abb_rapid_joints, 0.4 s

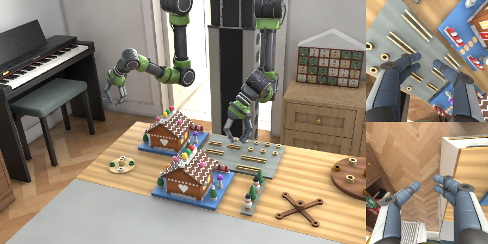R joints 26 -7 133 -37 -92 -127, 384 -444 114, 17 -12 -98, -3 99 -13, 25, tips 0 -21 146, 12 21 147, -12 21 147. L joints 9 5 121 36 -91 127, 536 220 113, 21 0 -98, 60 -79 13, 24, tips 0 21 145, 12 -20 147, -12 -20 147. Torso joints 565. Base. Camera 1863 635 951, -79 -39 -48, -41 91 -7
T_ROB_R: MoveAbsJ [25.6,-6.7,133.3,-36.6,-92.2,-127.2], vmax, fine, tool0;
T_ROB_R: g_MoveTo 25.0;
T_ROB_R: Set_thumb [0.0,-21.4,145.6];
T_ROB_R: Set_index [11.5,20.7,146.9];
T_ROB_R: Set_middle [-11.5,20.6,147.0];
T_ROB_L: MoveAbsJ [8.6,4.7,120.6,35.8,-90.5,127.4], vmax, fine, tool0;
T_ROB_L: g_MoveTo 23.6;
T_ROB_L: Set_thumb [0.0,20.7,145.3];
T_ROB_L: Set_index [11.5,-19.8,146.9];
T_ROB_L: Set_middle [-11.5,-20.2,146.7];
Set_torso [565.4];
Set_base [0.0,0.0,0.0];

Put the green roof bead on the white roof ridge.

T_ROB_R: g_MoveTo 25.3;
T_ROB_R: Set_thumb [0.0,-21.9,145.6];
T_ROB_R: Set_index [11.5,21.0,146.8];
T_ROB_R: Set_middle [-11.5,21.2,146.9];
T_ROB_L: MoveAbsJ [8.3,4.8,120.6,35.6,-90.5,127.6], vmax, fine, tool0;
T_ROB_L: g_MoveTo 23.8;
T_ROB_L: Set_thumb [0.0,20.8,145.2];
T_ROB_L: Set_index [11.5,-20.3,146.9];
T_ROB_L: Set_middle [-11.5,-20.3,146.7];
